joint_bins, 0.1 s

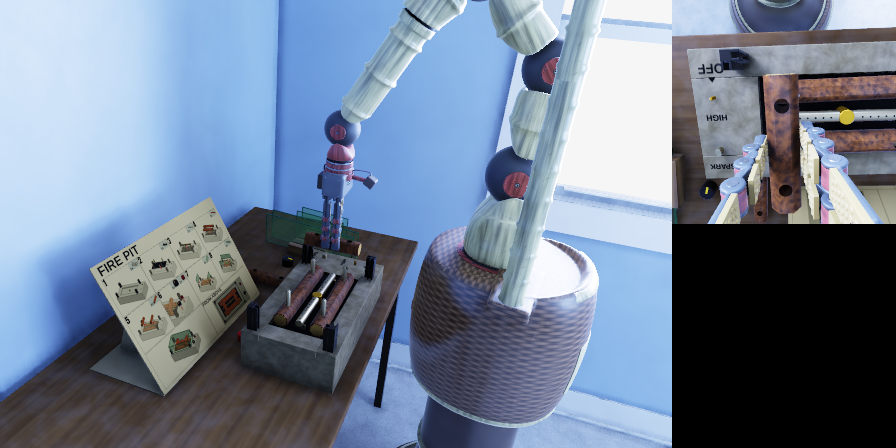R joints -10 -5 40 115 -1 30 2, 415 69 227, 0 -1 -100, -15 99 -1, 31. Torso joints 284. Base. Camera -61 1087 793, 38 -82 -43, -89 -45 8

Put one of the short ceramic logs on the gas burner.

127 130 130 127 128 125 129 1 128 128 128 128
